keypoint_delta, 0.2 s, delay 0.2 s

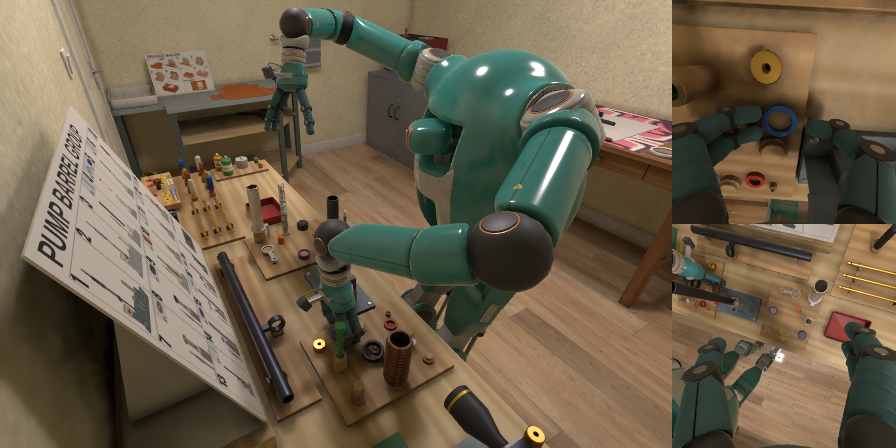R -120 280 889, -10 94 -33, -74 15 65, 126, tips 0 -75 146, 12 74 146, -12 74 146. L -3 601 516, 2 100 -3, -48 4 88, 43, tips 0 30 130, 12 -29 131, -12 -30 131. Base. Camera 617, -1 54 84, 100 1 0

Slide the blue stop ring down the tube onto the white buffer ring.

R500500500t500500500i500499500m500500500 L500508499502500496497500504t500497500i500502500m500502500 B500500500
